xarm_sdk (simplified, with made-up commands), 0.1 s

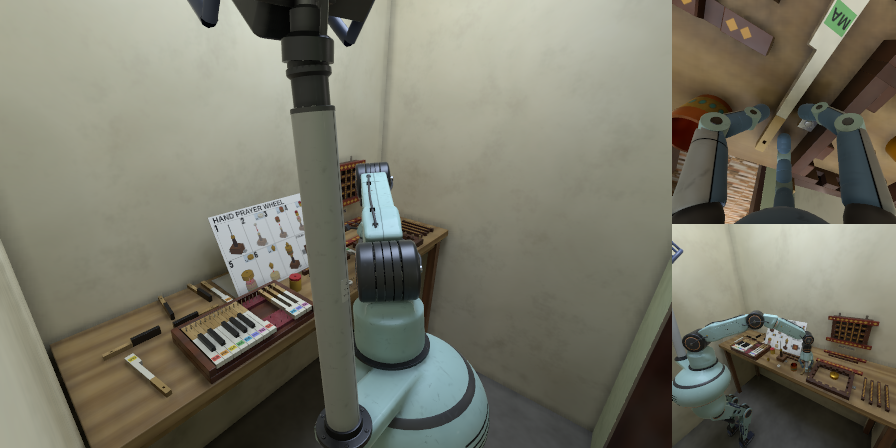R 395 -529 23, -2 0 -100, -6 -100 0, 38, tips 0 -27 146, 23 14 147, -23 14 147. Base. Camera -316 488 649, 61 -70 -37, -75 -66 1
arm.set_servo_cartesian([395.1, -529.3, 23.1, -179.9, 0.9, -3.3])
arm.set_gripper_position(228)
arm.move_thumb(0.0, -27.2, 146.4)
arm.move_index(23.2, 13.8, 146.7)
arm.move_middle(-23.4, 13.6, 146.5)
base.move(0.0, 0.0, 0.0)

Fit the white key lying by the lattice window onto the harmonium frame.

arm.set_servo_cartesian([395.1, -529.3, 16.1, -179.9, 0.9, -3.3])
arm.set_gripper_position(176)
arm.move_thumb(0.0, -22.2, 146.4)
arm.move_index(19.2, 10.8, 146.7)
arm.move_middle(-20.3, 11.2, 146.5)
base.move(0.1, 0.0, 0.0)
